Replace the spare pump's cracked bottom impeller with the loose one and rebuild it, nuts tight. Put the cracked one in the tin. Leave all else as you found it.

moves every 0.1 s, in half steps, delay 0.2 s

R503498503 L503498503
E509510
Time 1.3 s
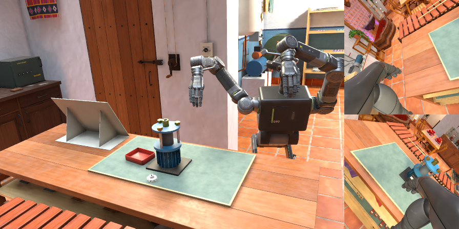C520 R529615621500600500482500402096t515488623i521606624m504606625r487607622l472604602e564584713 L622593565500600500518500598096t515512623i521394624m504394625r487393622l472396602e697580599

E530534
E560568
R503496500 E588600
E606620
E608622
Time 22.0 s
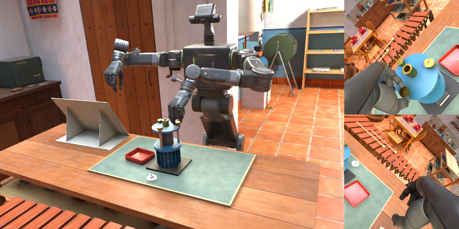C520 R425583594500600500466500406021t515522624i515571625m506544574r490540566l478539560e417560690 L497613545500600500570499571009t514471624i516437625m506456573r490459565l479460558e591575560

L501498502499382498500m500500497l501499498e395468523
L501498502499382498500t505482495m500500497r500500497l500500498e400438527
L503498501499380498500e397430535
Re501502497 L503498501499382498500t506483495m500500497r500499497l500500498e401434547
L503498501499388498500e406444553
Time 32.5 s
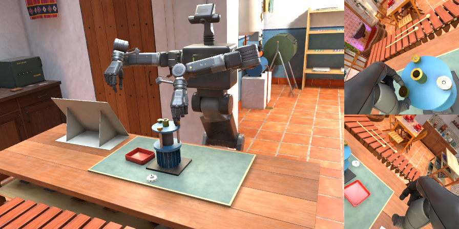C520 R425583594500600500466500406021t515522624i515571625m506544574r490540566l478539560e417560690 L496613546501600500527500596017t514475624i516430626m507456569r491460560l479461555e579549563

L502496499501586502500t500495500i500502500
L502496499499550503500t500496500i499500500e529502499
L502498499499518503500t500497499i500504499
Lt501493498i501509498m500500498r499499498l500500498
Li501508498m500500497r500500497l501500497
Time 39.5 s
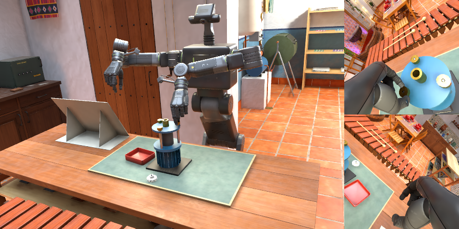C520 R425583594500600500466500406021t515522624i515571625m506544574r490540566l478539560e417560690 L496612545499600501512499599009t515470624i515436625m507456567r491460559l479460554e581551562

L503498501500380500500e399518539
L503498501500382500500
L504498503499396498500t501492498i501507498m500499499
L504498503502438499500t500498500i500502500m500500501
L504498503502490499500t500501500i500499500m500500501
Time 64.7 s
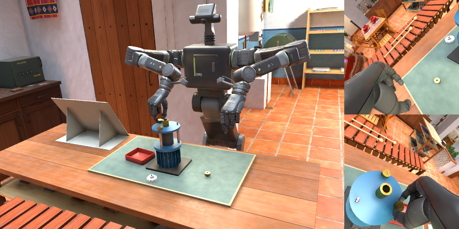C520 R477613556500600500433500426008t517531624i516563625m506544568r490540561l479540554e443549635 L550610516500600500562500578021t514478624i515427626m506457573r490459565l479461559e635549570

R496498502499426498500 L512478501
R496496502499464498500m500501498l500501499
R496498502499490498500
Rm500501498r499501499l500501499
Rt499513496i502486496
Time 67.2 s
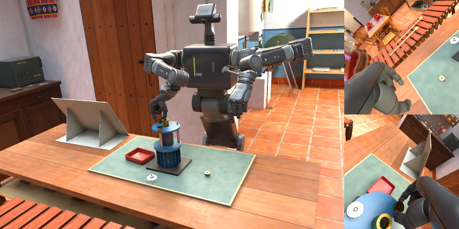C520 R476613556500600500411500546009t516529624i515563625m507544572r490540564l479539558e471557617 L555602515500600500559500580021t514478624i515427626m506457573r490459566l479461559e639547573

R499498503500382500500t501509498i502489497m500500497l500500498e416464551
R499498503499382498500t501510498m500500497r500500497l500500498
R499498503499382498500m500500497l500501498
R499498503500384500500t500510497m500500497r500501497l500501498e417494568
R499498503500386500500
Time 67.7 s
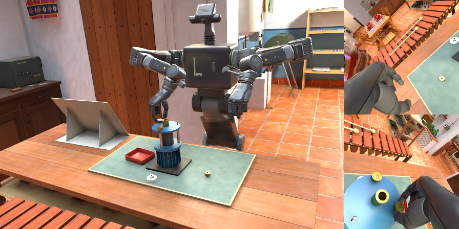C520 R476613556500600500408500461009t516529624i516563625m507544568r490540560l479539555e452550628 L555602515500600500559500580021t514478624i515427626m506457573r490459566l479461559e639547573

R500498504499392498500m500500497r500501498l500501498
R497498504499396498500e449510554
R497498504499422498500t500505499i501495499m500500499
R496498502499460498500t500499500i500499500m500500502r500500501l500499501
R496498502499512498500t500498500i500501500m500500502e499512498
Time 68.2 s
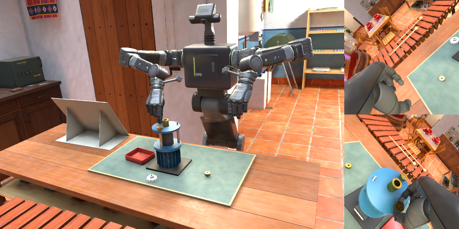C520 R476613556499600500490500400009t516530624i516563625m507544564r490541557l478541551e435551644 L555602515500600500559500580021t514478624i515427626m506457573r490459566l479461559e639547573

R497498504499562498500t500498500
R499498503500596500500t499498500i500502500
R500498500500614500500t500497500i500502500
R500498500500618500500t500498500
R501498502500620500500t500499500i500502500e583498430
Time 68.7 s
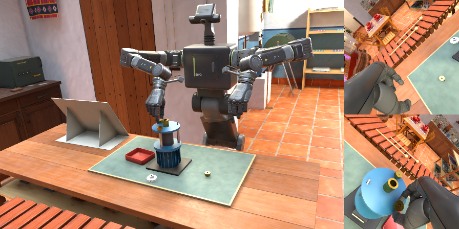C520 R476613556500600500464500407012t516527624i516566626m507544566r490541558l478540553e436551642 L555602515500600500559500580021t514478624i515427626m506457573r490459566l479461559e639548573

R499498503501620502500m500499504r500499503l501499502e593496432
R499498503501620502500m500500506r500498503l501498503
R499498503501620502500t499503501i500495500m499500508r500499507l501499507
R500498504500618500500e594530451
R501498506502600499500t499504500i499495500
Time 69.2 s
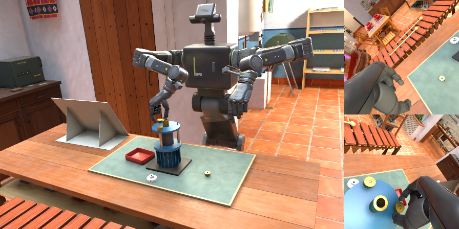C520 R476613556500600500400500494015t516525624i516568626m507543570r490540561l479538555e456552624 L555602515500600500559500580021t514478624i515427626m506457573r490459566l479461559e639547573

R500498504501556502500t500506500i500496500m500500501
R500498504501520502500t500504499i500495499l500501500
R498498505500502500500t501508498i501490497m500500498r500501498l500501498
Rt502511496i502487495m500500497r500500497l501500497
R500498504500496500500i502488496m500500497l501500497
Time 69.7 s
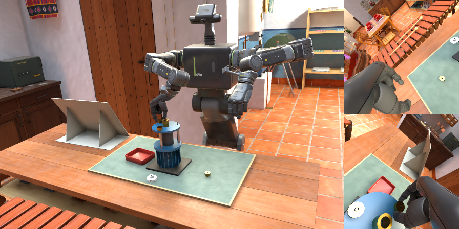C520 R476613556500600500413500549010t514529625i515564626m506544574r490540566l479539560e471557616 L555602515500600500559500580021t514478624i515427626m506457573r490459566l479461559e639547573

R499498503500462500500t502514497i502488497m500500497r500500497l501500497
R499496503500418500500t501513497m500500497r500500497
R499496503500392500500t500508499i501491498m500500497l500500498e420464542
R497498504499384498500t499507498m500500497r500500497l500500498
R497498504499384498500t499508498m500500497l500500498
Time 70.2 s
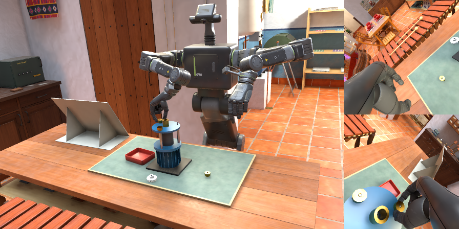C520 R476613556500600500401500514008t516530624i515563626m506544569r490540561l479539555e465555619 L555602515500600500559500580021t514478624i515427626m506457573r490459566l479461559e639547573

R499498503500384500500t499510497i501490497m500500497r500501498l500501498e417482561 L499498503
R499498503500384500500t499512497i502489497m500500497r500501498l500501498
R499498503499384498500t499513496i502488496m500500497
R497498504499388498500m500501498r499501499l500501499e432514565
R497498504499396498500t499512497m500501498r499501499l500501499e451506553
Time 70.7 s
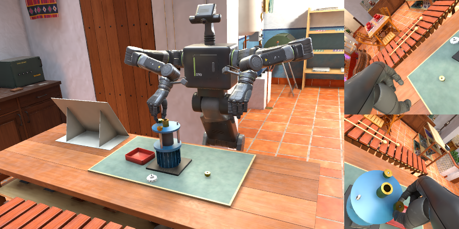C520 R476613556499600501438500422009t516529625i515563626m506544565r491541558l479540552e444549634 L555602515500600500559500580021t514478624i515427626m506457573r490459566l479461559e639547573

R496496502499420498500t499506498i501493498m500501500r500501500
R496496502499458498500t499500500i501499500m500499501r501500500l500499500e485500519
R496498502499506498500t500499500i500501500m500499501e499510498
R499498503499558498500t500498500i500501500e514510479
R501500502499594498500t500498500i499501500r500499500
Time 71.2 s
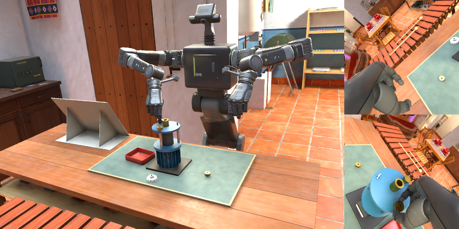C520 R476613556499600500499500400010t516529624i516564626m506544564r491541557l478541552e433551646 L555602515500600500559500580021t514478624i515427626m506457573r490459566l479461559e639547573

R501496502500610500500t500497500i500502500
R498496501500616500500t500496500i500504499m500499503r499499502l500500502e573492431
R498498501501620502500t500497500m500499505r499500506l500499503
R499498503501620502500t500499500i500502500m500500506e594498429
R500498504501618502500m500500506r500500503l501499505e596502437
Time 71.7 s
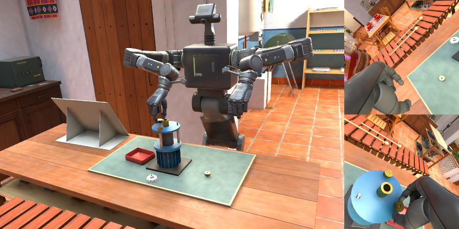C520 R476613556501600500432501427015t516525624i515567626m506544565r491540557l478540552e442551635 L555602515500600500559500580021t514478624i515427626m506457573r490459566l479461559e639547573

R499496503501620502500t500505500i500497500m500501506r500500504l501500505
R500498504500620500500i500494500
R501498506500606500500t499505500
R498498505500562500500t499505500i500495500
Rt500502499i500498499
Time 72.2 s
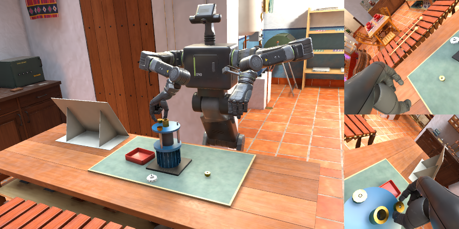C520 R476613556500600499406500533012t516528624i515566626m507544574r490540565l479539559e465555619 L555602515500600500559500580021t514478624i515427626m506457573r490459566l479461559e639547573

Rt501505498i501493498m500500498r500500499l500500499
R500498504500486500500t502510497i502490497m500500497r500500497l500500497
R499498503500444500500t501511497i501489497e463478516
R499498503500404500500m500500497r500500497
R497496504500386500500m500500497r500500497l501501498e422462541
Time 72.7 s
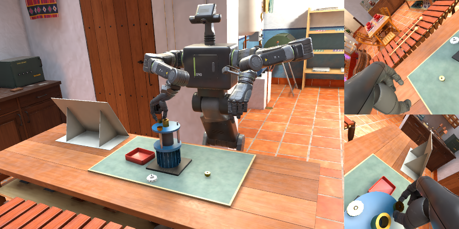C520 R476613556500600500409500542009t516529624i516564625m507544572r490540564l479539557e470557617 L555602515500600500560500580021t514478624i515427626m506457573r490459566l479461559e639547573

R497496504500382500500m500500497l501501498
R499498503500384500500t501511497m500500497r500500497l501501498
R499498503500382500500m500500497l500500498e417486563
R499498503499384498500m500500497r500501497l500500498
R497498504499386498500
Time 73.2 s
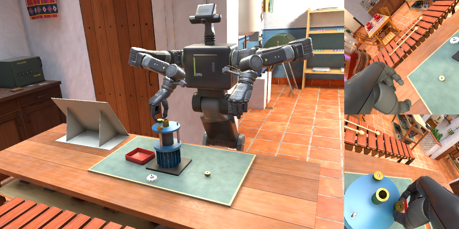C520 R476613556500600500416500446009t516529624i515563625m507544568r490540560l479540554e450550629 L555602515500600500559500580021t514478624i515427626m506457573r490459566l479461559e639547573

R497498504499392498500m500500497r500501498l500501498e440516559
R497498504499400498500t499509498i501491498e457504548
R497496504497434499500t500503499i501496499m500500499l500500499
Rt500499500i500499500m500500502r500500501l500499501
R498498501499528498500t500498500i500501500m500500502e507514488
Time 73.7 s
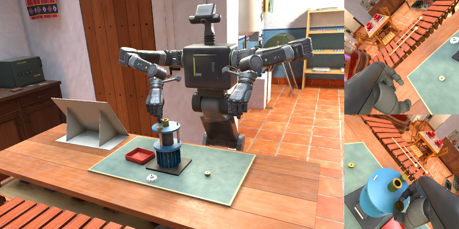C520 R476613556500600500494500400009t517530624i515564625m507544564r490541557l478541552e434551644 L555602515500600500559500580021t514478624i515427626m506457573r490459566l479461559e639547573

R498498501502574499500t499498500i500501500
R501500502502602499500t499498500i500502500
R500496500500614500500
R500496500498620501500
R499498503498620501500t500499500i500501500m500500502r500499501l501500501e587500428
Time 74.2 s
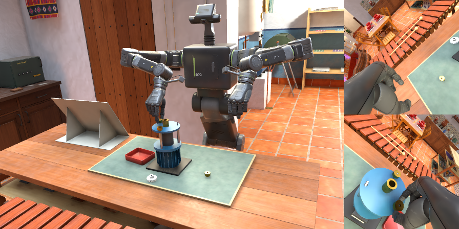C520 R476613556500600501450501413013t516527624i515567626m507544566r490541558l478540553e437551640 L555602515500600500559500580021t514478624i515427626m506457573r490459566l479461559e639547573

R499500503501620502500t500499500r500500502e594500433
R497498504501620502500t499499501i500499500m499500506r500500506l500499504
R499498503500620500500t499504501i500494500m499499507r500500507l500499506e594522447
R500498504500618500500
R500496504503590501500t499506500i500494500m500500503
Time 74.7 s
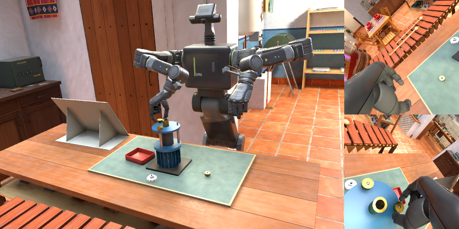C520 R476613556500600500400500499015t516525624i515567626m506544570r491541562l479539555e457552624 L555602515500600500559500580021t514478624i515427626m506457573r490459566l479461559e639547573

R501498506503546501500t500504499i500496499
R500498504500512500500t501508497i501492497m500500498r499500498l500500499
Rt502511497i502488496m500500497r500500497l501500497
Rt502511497m500500497
Rm500500497r500500497l501501497
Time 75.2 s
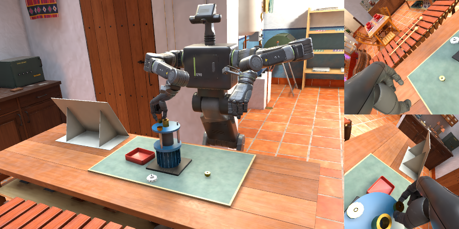C520 R476613556500600500413500549009t514529624i515563626m506544573r490540565l479539559e471557617 L555602515500600500559500580021t514478624i515427626m506457573r490459566l479461559e639547573

Rm500500497r500500497l501500498
Rm500500497l500500498
R501496502m500500497r500500497l500500498
hold
Rm500500497r500501497l500501498
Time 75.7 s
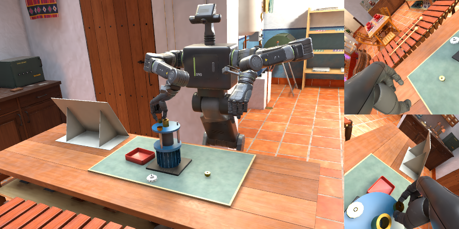C520 R476613556500600500413500549009t515529624i516563625m506544568r490540561l479539555e471557617 L555602515500600500559500580021t514478624i515427626m506457573r490459566l479461559e639547573

hold
Rm500500497l500501498
R499496503500490500500t502510497r499501498
R499496503500450500500
R499496503500410500500m500501499r499501499l500501499e432466534
R499496503499388498500
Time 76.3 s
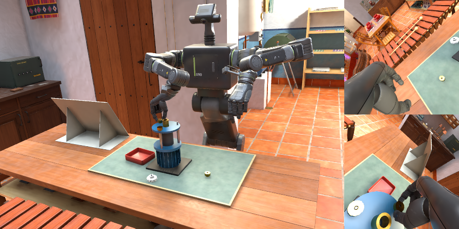C520 R476613556500600501410500543008t515530624i515563626m506544564r490542557l479541551e471557617 L555602515500600500559500580021t514478624i515427626m506457573r490459566l479461559e639547573

R497496504499382498500
R499496503499382498500e413476559
R499496503500384500500
R499496503500384500500
R499496503499384498500e425510566
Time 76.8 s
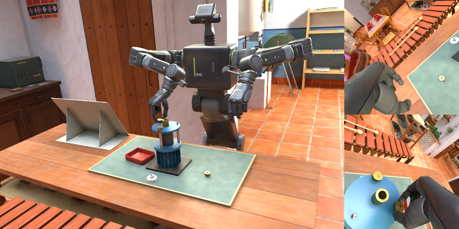C520 R476613556500600501415500448009t516530624i515563625m507545563r490542556l478542551e451550628 L555602515500600500559500580021t514478624i515427626m506457573r490459566l479461559e639547573

R499496503499392498500
R499496503499400498500t500509498i502490497r500501500e455506549
R499496503499430498500t500504499i501495499
R499496503499468498500t500499500i499500500r500499500
R499496503499522498500i499501500r500499500e502512495
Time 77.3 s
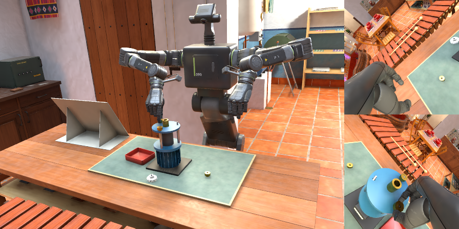C520 R476612556499600501492501400009t517529624i516563625m507545563r490542556l478542551e435551644 L555602515500600500559500580021t514478624i515427626m506457573r490459566l479461559e639547573

R499498503499570498500t499498500i500502500
R501498502499602498500t499498500i500502500
R501498502500614500500t500496500i500503500
R498498501501618502500i500503500e578496428
R499500503501618502500t500499500m500500502r500499502l500500502e586494431
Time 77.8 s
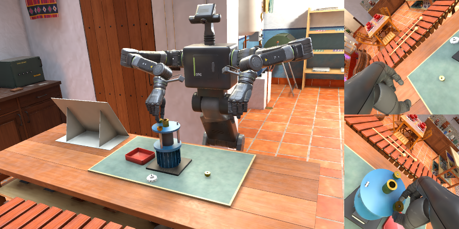C520 R476612556501600500451500413014t516527624i515566626m507545563r490542556l478542551e437551641 L555602515500600500559500580021t514478624i515427626m506457573r490459566l479461559e639547573

R499500503501620502500t499500500m500500506r500499506l500499503e594498433
R500498504501620502500r500499505l501498506
R498500505501620502500t499505500i500493499m500499509r500499508l501498507e597526443
R500500504502620499500r500500505
R500498504500594500500
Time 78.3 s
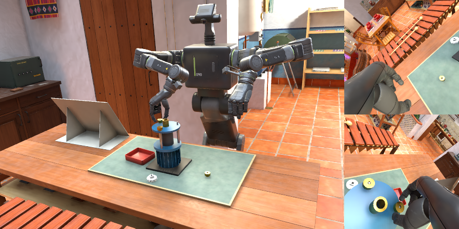C520 R476612555500600499401500487017t516525624i515569626m507544568r490540561l478540554e457552624 L555602515500600500559500580021t514478624i515427626m506457573r490459566l479461559e639547573

R501498506501548502500t500505500i500499500
R501498506501512502500t500503499i500496499
Rt500507498i501491498m500500498r500500498l500500498
R500498504500474500500t501510497i502487497m500500497r500500497
R500498504500430500500i502488497m500500497l501500497e449474523
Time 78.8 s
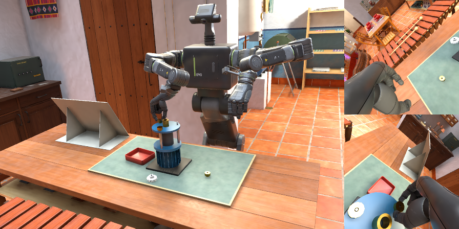C520 R476612556499600500413500549010t515529625i515565625m507543574r490540566l479539559e471557616 L555602515500600500559500580021t514478624i515427626m506457573r490459566l479461559e639547573

R500498504499396498500t500510497m500500497r500500497
R498498505501384497500m500500497r500500497l501501498
R497498504502382499500m500500497l500500498e417472552
R499498503500382500500m500500497r500500497l500500498
R500498504500382500500
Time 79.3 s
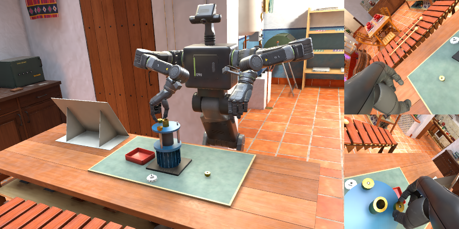C520 R477612556500600500402500480009t517529624i516563626m507544569r490540561l479540555e458552623 L555602515500600500559500580021t514478624i515427626m506457573r490459566l479461559e639547573

R498498505499382498500t498510497m500500497r500501497l500501498e418502569
R497498504499386498500
R497498504499392498500m500500497r500501498l500501498e445508556
R497498504497408499500t499507498i501493498m500500499
R496498502497444499500t500502500i500498500m500500501r500500501l500500501e480504523
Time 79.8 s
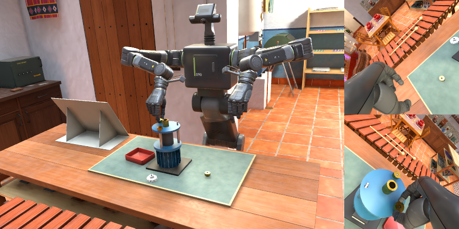C520 R477612556500600501467501406009t516529624i516563625m507544565r490541558l479541553e438550640 L555602515500600500559500580021t514478624i515427626m506457573r490459566l479461559e639547573

R496498502499486498500t500499500i500501500
R496498502500542500500t500499500i500501500e512510483
R497500504500584500500t500498500i500502500
R499500503500608500500t500498500i500502500
R498496501500616500500i500502500e571488431
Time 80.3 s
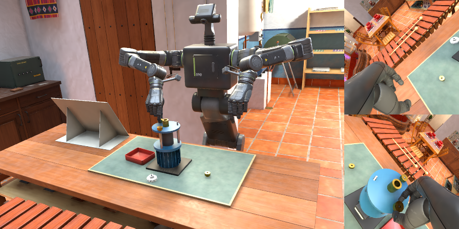C520 R477612556500600500480500402012t517527624i516566626m507544566r490541558l478541553e434551645 L555602515500600500559500580021t514478624i515427626m506457573r490459566l479461559e639547573

R500496500500620500500i500503500m500500502r500499501l500499501
R499496503501620502500t499499500m500500505r500500502l501498503e591494431
R500498504501620502500m500500506r500500502l501499504
R499496503501618502500t498502500i499496499m499500507r500500507l501499505e594516442
R500500504501616502500t499505500i500493499l500500504
